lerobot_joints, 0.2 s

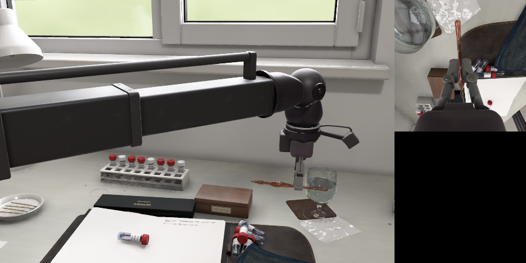R joints 1 154 224 1 -89 39, 910 -8 109, 1 1 -100, -64 -77 -2, 5. Torso joints 554. Camera 360 -555 459, 47 83 -30, 87 -50 -1
{"j1.pos": 0.7, "j2.pos": 154.2, "j3.pos": 223.6, "j4.pos": 0.8, "j5.pos": -89.5, "j6.pos": 39.3, "grip.pos": 7, "t1.pos": 554.1}

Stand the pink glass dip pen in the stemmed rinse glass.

{"j1.pos": 0.7, "j2.pos": 154.3, "j3.pos": 223.6, "j4.pos": 0.8, "j5.pos": -89.5, "j6.pos": 39.3, "grip.pos": 0, "t1.pos": 579.1}
